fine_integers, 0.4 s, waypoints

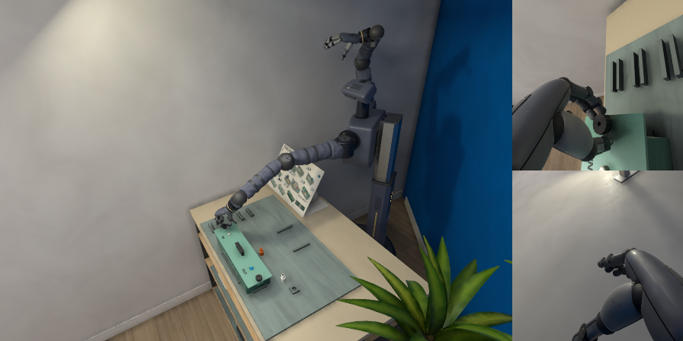R 222 8 825, 68 7 -73, 59 54 60, 96, tips 15 -12 123, 21 106 124, 4 106 125, -13 107 122, -28 104 102. L 506 786 110, 0 26 -97, -100 -1 0, 29, tips 16 -24 124, 24 -67 125, 6 -68 125, -9 -40 59, -22 -40 53. Base. Camera -393 1673 1219, 50 -68 -53, -84 -54 -10
22233,848,82538,11496,21769,5440,9600,1494,-1206,12305,2111,10565,12424,395,10633,12532,-1254,10669,12163,-2815,10436,10223,50609,78553,10991,-20923,20750,2712,2858,1626,-2387,12424,2403,-6731,12500,604,-6759,12498,-940,-4023,5856,-2154,-4004,5329,0,0,0

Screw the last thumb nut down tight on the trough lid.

22227,879,82538,11495,21768,5439,9600,1492,-1200,12307,2113,10562,12425,393,10631,12533,-1256,10666,12164,-2815,10434,10224,50688,78591,10899,-25955,16241,2015,2858,1593,-2411,12423,2403,-6768,12508,602,-6752,12504,-901,-3990,5844,-2130,-4003,5337,-3,1,-1
